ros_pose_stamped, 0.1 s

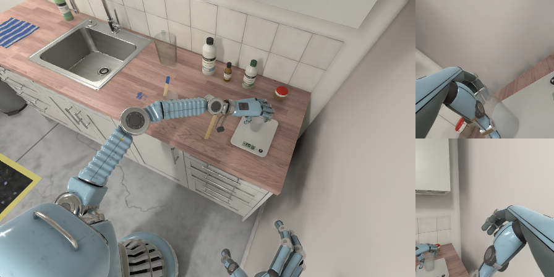R 498 -72 340, 21 70 -68, 93 5 35, 108, tips 16 26 127, 25 151 127, 7 151 127, -11 152 122, -28 153 105. L 790 365 82, 36 10 -93, -90 30 -32, 68, tips 16 -36 127, 25 -120 128, 6 -121 127, -11 -116 122, -27 -119 106. Camera 382 -69 806, 19 48 -85, 95 -32 3
right_pose: {position: {x: 0.4977, y: -0.0724, z: 0.3399}, orientation: {x: -0.578, y: -0.710, z: -0.372, w: 0.153}}
right_gripper: {position: 0.1080}
right_thumb: {thumb_x: 0.0162, thumb_y: 0.0259, thumb_z: 0.1266}
right_index: {index_x: 0.0248, index_y: 0.1508, index_z: 0.1275}
right_middle: {middle_x: 0.0065, middle_y: 0.1511, middle_z: 0.1273}
right_ring: {ring_x: -0.0114, ring_y: 0.1516, ring_z: 0.1225}
right_little: {little_x: -0.0279, little_y: 0.1535, little_z: 0.1050}
left_pose: {position: {x: 0.7905, y: 0.3652, z: 0.0817}, orientation: {x: -0.588, y: 0.786, z: -0.069, w: 0.178}}
left_gripper: {position: 0.0684}
left_thumb: {thumb_x: 0.0160, thumb_y: -0.0358, thumb_z: 0.1272}
left_index: {index_x: 0.0246, index_y: -0.1205, index_z: 0.1275}
left_middle: {middle_x: 0.0064, middle_y: -0.1209, middle_z: 0.1274}
left_ring: {ring_x: -0.0110, ring_y: -0.1164, ring_z: 0.1221}
left_little: {little_x: -0.0274, little_y: -0.1193, little_z: 0.1060}

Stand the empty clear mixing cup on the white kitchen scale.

right_pose: {position: {x: 0.5182, y: -0.0468, z: 0.3209}, orientation: {x: -0.571, y: -0.723, z: -0.362, w: 0.140}}
right_gripper: {position: 0.0886}
right_thumb: {thumb_x: 0.0162, thumb_y: 0.0359, thumb_z: 0.1272}
right_index: {index_x: 0.0248, index_y: 0.1386, index_z: 0.1275}
right_middle: {middle_x: 0.0065, middle_y: 0.1389, middle_z: 0.1273}
right_ring: {ring_x: -0.0114, ring_y: 0.1395, ring_z: 0.1225}
right_little: {little_x: -0.0279, little_y: 0.1429, little_z: 0.1063}
left_pose: {position: {x: 0.7854, y: 0.3648, z: 0.0949}, orientation: {x: -0.588, y: 0.786, z: -0.069, w: 0.178}}
left_gripper: {position: 0.0709}
left_thumb: {thumb_x: 0.0160, thumb_y: -0.0343, thumb_z: 0.1282}
left_index: {index_x: 0.0246, index_y: -0.1225, index_z: 0.1275}
left_middle: {middle_x: 0.0064, middle_y: -0.1229, middle_z: 0.1274}
left_ring: {ring_x: -0.0110, ring_y: -0.1189, ring_z: 0.1221}
left_little: {little_x: -0.0274, little_y: -0.1218, little_z: 0.1060}
